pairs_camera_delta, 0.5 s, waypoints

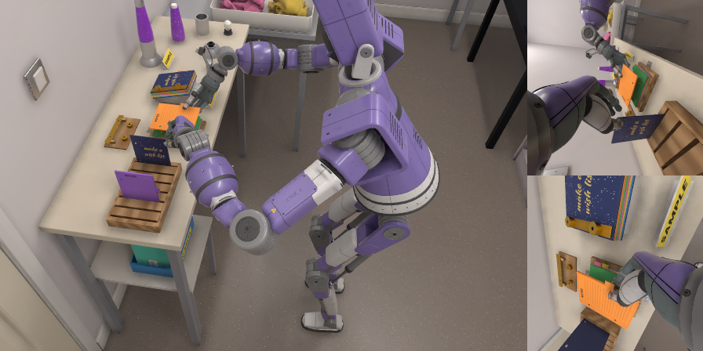R -268 -233 1599, -62 71 -33, -12 33 94, 0, tips 15 39 123, 20 54 125, 3 51 125, -13 47 122. L -282 -108 1388, -71 23 66, -25 80 -55, 13, tips 15 -33 124, 24 -61 125, 6 -61 125, -10 -40 66. Base. Camera 2012, 2 -64 -77

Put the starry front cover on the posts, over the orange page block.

R: position x=+0 y=+7 z=+10 rotation rx=+4.5 ry=-1.1 rz=+0.0 thumb thumb_x=+0 thumb_y=+29 thumb_z=-15 index index_x=+0 index_y=-21 index_z=-10 middle middle_x=+1 middle_y=-8 middle_z=-4 ring ring_x=+0 ring_y=-2 ring_z=-1 | L: position x=-24 y=+4 z=+18 rotation rx=+0.0 ry=+0.0 rz=-0.2 grip=-8 thumb thumb_x=+0 thumb_y=-4 thumb_z=+0 index index_x=+0 index_y=+4 index_z=+0 middle middle_x=+0 middle_y=+4 middle_z=+0 ring ring_x=+0 ring_y=+0 ring_z=-1 | base forward=-1 left=+0 turn_left=+0.0
